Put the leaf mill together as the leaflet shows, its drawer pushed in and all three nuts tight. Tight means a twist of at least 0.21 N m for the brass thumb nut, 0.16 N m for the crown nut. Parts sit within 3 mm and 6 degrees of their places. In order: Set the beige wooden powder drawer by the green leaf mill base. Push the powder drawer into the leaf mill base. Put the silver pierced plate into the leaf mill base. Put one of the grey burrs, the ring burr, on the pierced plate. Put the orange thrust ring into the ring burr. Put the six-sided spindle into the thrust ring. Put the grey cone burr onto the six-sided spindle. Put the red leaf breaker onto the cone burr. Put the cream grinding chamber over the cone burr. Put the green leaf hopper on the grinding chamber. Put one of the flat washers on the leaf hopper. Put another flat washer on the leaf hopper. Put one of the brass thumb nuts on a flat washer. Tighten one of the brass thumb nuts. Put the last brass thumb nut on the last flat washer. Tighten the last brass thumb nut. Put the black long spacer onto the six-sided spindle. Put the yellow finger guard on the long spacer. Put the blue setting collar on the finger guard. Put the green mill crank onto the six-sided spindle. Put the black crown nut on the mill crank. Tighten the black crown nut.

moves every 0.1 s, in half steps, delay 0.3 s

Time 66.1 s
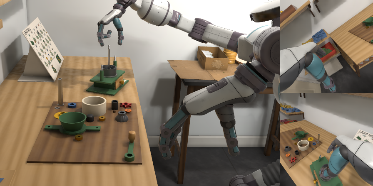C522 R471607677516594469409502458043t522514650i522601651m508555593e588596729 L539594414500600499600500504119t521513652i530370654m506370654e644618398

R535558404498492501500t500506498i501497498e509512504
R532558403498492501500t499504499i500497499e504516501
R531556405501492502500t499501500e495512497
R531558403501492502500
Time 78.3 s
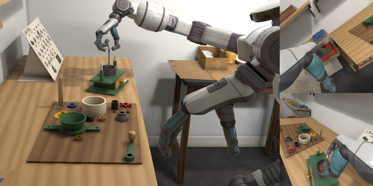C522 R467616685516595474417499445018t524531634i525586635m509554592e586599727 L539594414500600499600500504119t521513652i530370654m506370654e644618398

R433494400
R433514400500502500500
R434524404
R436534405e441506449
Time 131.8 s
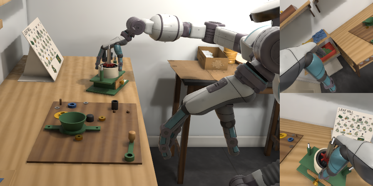C522 R468639686496594466401500512066t521500654i521618655m509556578e606599736 L539594414500600499600500504119t521513652i530370654m506370654e644618398

Rt500499500i500501500
hold
Rt500500501i500500501
Ri500499501
Rt500500501i500499500
hold
Rt500502500i500497501
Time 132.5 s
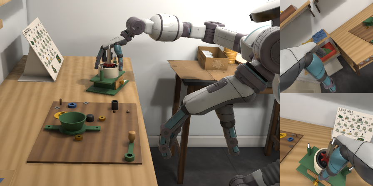C522 R468639686496594466401500512071t521497654i521622655m509556578e606599736 L539594414500600499600500504119t521513652i530370654m506370654e644618398

Rt500504500
Rt500505500
R502502499
Ri500497501
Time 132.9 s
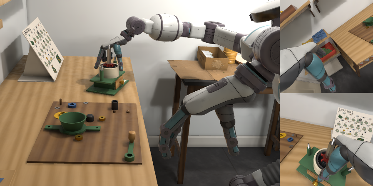C522 R468639686496594466401500512075t521494654i521622655m509556578e606599736 L539594414500600499600500504119t521513652i530370654m506370654e644618398

R500496500t500503501
R500474500i501496501
R500442500
R500408500e491476498
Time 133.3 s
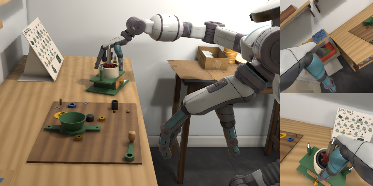C522 R468639686496594466401500512073t521496653i521623655m509556578e606599736 L539594414500600499600500504119t521513652i530370654m506370654e644618398

R499388498
R500378500t500496499i500503499m500499506
R500384500t500494499m500498509
R500404500i500504499m500499510
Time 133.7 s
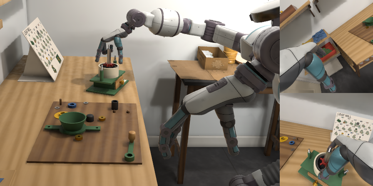C522 R468626686496594466401500512068t522499654i521619656m509556578e605597736 L539594414500600499600500504119t521513652i530370654m506370654e644618398

R499430498m500500508
R500462500t500499500m500500506
hold
hold
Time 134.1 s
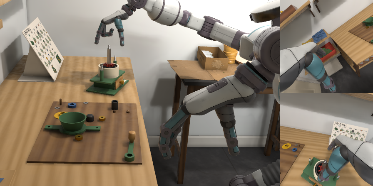C522 R468605686496594466401500512075t521493653i521623655m509554588e601593734 L539594414500600499600500504119t521513652i530370654m506370654e644618398

hold
Ri501501500m500500501
Rt500498500i503502500m499502514
Rt500496499i508504500m498518542
Rt500495498i508505499m499545556
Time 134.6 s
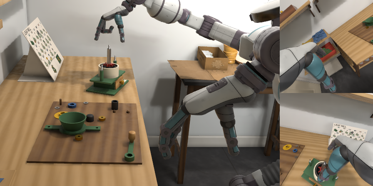C522 R468602686496594466401500512076t521493653i521623655m509554592e599592734 L539594414500600499600500504119t521513652i530370654m506370654e644618398

Rt500496499i508504500m501571545
Ri505503499m502551520
Rm502530502
Rm501513499
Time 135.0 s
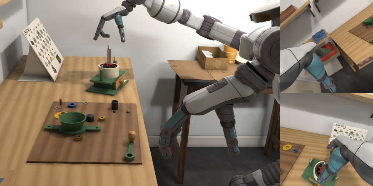C522 R468602686496594466401500512095t521489652i529627655m507582644e599592734 L539594414500600499600500504119t521513652i530370654m506370654e644618398

hold
R499500498t500504501i500497501m500500501
R497504480500502500500i500496501m500497500
R493512456502504499500
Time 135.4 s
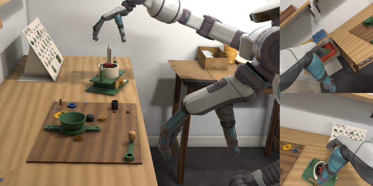C522 R468602686496594466401500512119t521486652i533629654m509627654e599592734 L539594414500600499600500504119t521513652i530370654m506370654e644618398

R487520427506504498500
R484526405508506498500e458496482
R480528392508508498500
R480528392508508500500
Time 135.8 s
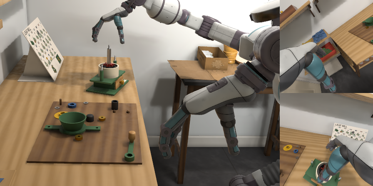C522 R467603680496594467401500514115t521490653i533625655m509626654e598592733 L539594414500600499600500504119t521513652i530370654m506370654e644618398

R482528391510508499500
R480528392510508497500e430498460
R479528390508508498500e424496454
R480526392508508498500e425498451
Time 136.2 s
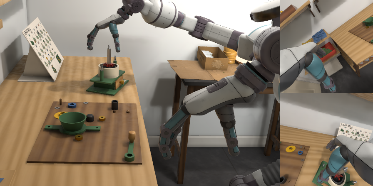C522 R463609659495596472402500519115t521491653i533625655m509626654e588592728 L539594414500600499600500504119t521513652i530370654m506370654e644618398

R482528391508508498500e424498445
R480526392510508497500
R480526392510508497500
R479528390510508497500
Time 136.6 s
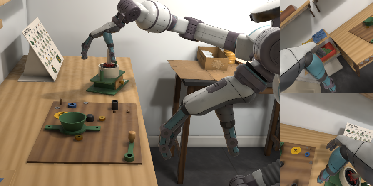C522 R460614638495597478403501525115t521491653i533625655m509626654e573592720 L539594414500600499600500504119t521513652i530370654m506370654e644618398

R480528390508510498500e424496423
R479528390508508498500e427492418
R480526392508508498500e430494413
R482526391510508497500e433498408
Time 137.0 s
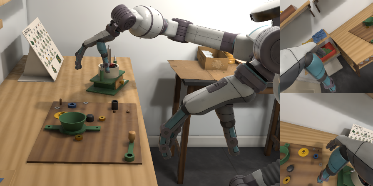C522 R456620616496599484405501530115t521491653i533625655m509626654e557593706 L539594414500600499600500504119t521513652i530370654m506370654e644618398

R480528392510508497500e435500401
R480526392508508498500e437498394
R480528392508508498500e443500391
R480528392508508498500e448500387
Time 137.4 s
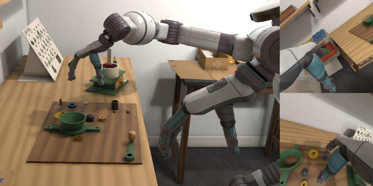C522 R452625594497599490407501536115t521491653i533625655m509626654e543591688 L539594414500600499600500504119t521513652i530370654m506370654e644618398

R481532393508508498500e456502387
R482538397508508498500e463506388
R485544419506506500500e472512408
R491548451504504501500
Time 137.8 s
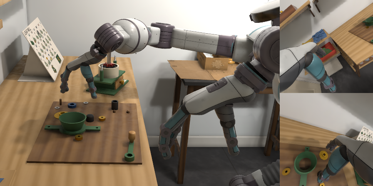C522 R448631572499600495409501542115t521491653i533625655m509626654e531591667 L539594414500600499600500504119t521513652i530370654m506370654e644618398

R497534480
hold
R500502500
R500500500500500500500
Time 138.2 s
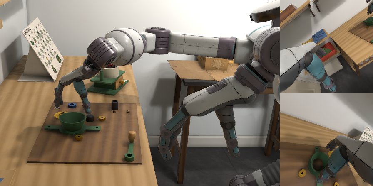C522 R445641558500600500411500545115t521491653i533625655m509626654e525595648 L538594414500600499600500504119t521513652i530370654m506370654e644618398

hold
R500508500
R500528500
R500546500
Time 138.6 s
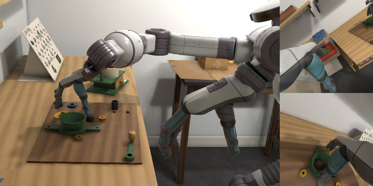C522 R445641558500600499411500545115t521491653i533625655m509626654e525595648 L539594414500600499600500504119t521513652i530370654m506370654e644618398

R500550500
R500540500e501514502
hold
R502506499
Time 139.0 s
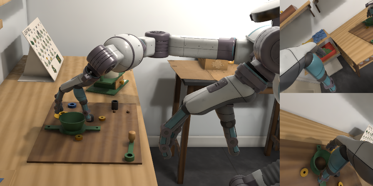C522 R445647558500600500411500545115t521491653i533625655m509626654e525598647 L539594414500600499600500504119t521513652i530370654m506370654e644618398

hold
Rt500504500i500497500m500497500
Rt500506500i500495500m500495500
Rt500506500i500495500m500494500
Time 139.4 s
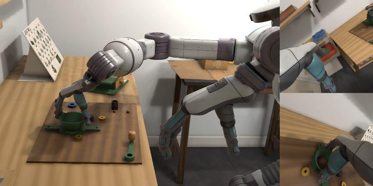C522 R446651558500600499411500545115t521491653i533625655m509626654e525599648 L539594414500600499600500504119t521513652i530370654m506370654e644618398

Rt500505500i500496500m500494500
Rt500506500i500495500m500495500
Rt500506500i501500500m500495500
Rt500506500m500495500
Rt500503500i500499500m500499500
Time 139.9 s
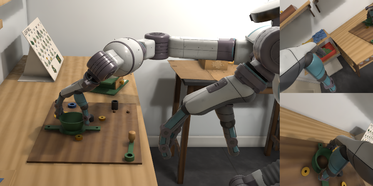C522 R446651558500600499411500545100t521498653i533619655m509619654e525600648 L539594414500600499600500504119t521513652i530370654m506370654e644618398

Rt500516501i499491501m500492500
Rt501529500i499484501m500486499
Rt501537498i499482501m500482499
Rm500482499
Rt501537497i499482500m500481498
hold
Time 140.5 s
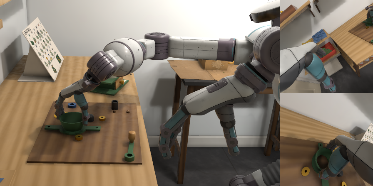C522 R446651557500600499411500545092t521504653i534616655m509616654e525600648 L539594414500600499600500504119t521513652i530370654m506370654e644618398

Rt502536497i498482501
hold
R500494500
R500488500
R500476500
R500466500
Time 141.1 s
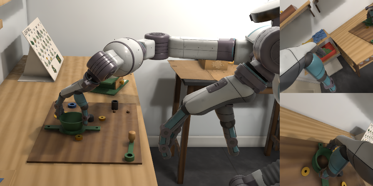C522 R446651558500600499411500545091t522504653i534616654m509616654e525600648 L539594414500600499600500504119t521513652i530370654m506370654e644618398

R502452508500498500500
R503444518500496500500
R506444548500488500500e514470554
R513450581500478500500e529474594
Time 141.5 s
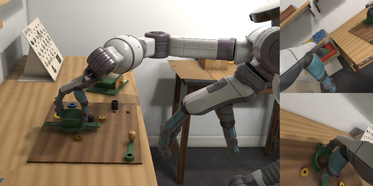C522 R445646558500600499411500545091t522504653i534616654m509616654e525598648 L539594414500600499600500504119t521513652i530370654m506370654e644618398

R518454607500472500500e538480616
R519456613499470498500e548484620
R519458611499470498500e553488614
R520452608499470498500e557488609
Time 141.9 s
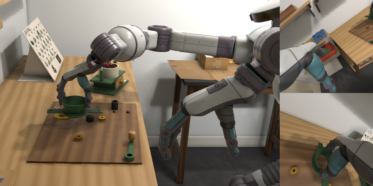C522 R447636569500600500407500536091t522504653i534616654m509616654e528593658 L538594414500600500600500504119t521513652i530370654m506370654e644618398

R522452608499472498500e559488600
R520448608500472500500e565486597
R519446607500472500500e564488587
R519446607499470498500e567488582
